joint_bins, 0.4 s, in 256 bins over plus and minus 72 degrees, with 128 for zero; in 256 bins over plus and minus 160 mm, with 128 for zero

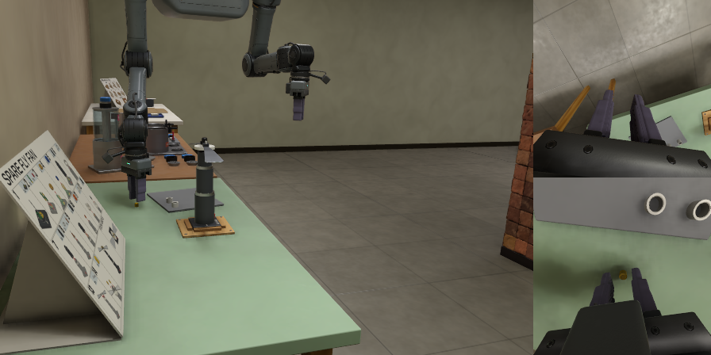R joints -23 -7 15 87 0 -63 -126, 229 -299 33, 0 0 -100, 94 34 0, 28. L joints -29 3 -2 129 9 -101 -139, 263 257 274, -1 0 -100, 74 -67 0, 27. Torso joints 676. Base. Camera 1653 -607 438, -86 46 -23, 47 88 3

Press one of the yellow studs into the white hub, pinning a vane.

131 128 129 121 129 132 126 77 128 128 128 128 128 128 128 72 128 128 128 128
